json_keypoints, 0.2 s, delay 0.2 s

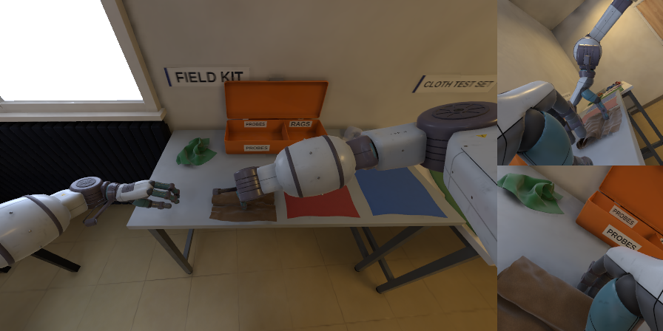R 625 19 843, 1 1 -100, 100 1 1, 75, tips 21 10 153, 30 106 155, 6 106 155. L 570 292 878, 12 -66 -74, -13 73 -67, 30, tips 21 -33 153, 30 -83 154, 6 -83 154. Base. Head 0 45. Camera 196 0 1448, 71 0 -71, 0 -100 0
{"right": {"points": [624.1, 18.0, 963.1, 577.2, 19.0, 842.8, 672.4, 19.6, 843.4], "thumb": [21.4, 10.2, 153.2], "index": [30.1, 105.8, 154.9], "middle": [5.6, 106.0, 154.7]}, "left": {"points": [556.0, 371.2, 967.3, 567.1, 309.9, 861.8, 573.7, 273.8, 895.2], "thumb": [21.2, -32.9, 153.0], "index": [29.8, -83.0, 154.4], "middle": [5.7, -82.8, 154.2]}, "base": [0.0, 0.0, 0.000], "head": [0.001, 0.786]}

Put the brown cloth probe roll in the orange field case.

{"right": {"points": [623.1, 18.1, 960.5, 577.0, 19.1, 839.8, 672.8, 19.7, 841.2], "thumb": [21.5, 9.9, 153.2], "index": [30.0, 106.0, 154.9], "middle": [5.6, 106.2, 154.7]}, "left": {"points": [556.0, 371.1, 967.3, 567.1, 310.0, 861.7, 573.7, 273.6, 895.3], "thumb": [21.4, -33.1, 153.1], "index": [29.8, -82.2, 154.4], "middle": [5.7, -82.9, 154.2]}, "base": [-0.1, 0.0, 0.000]}
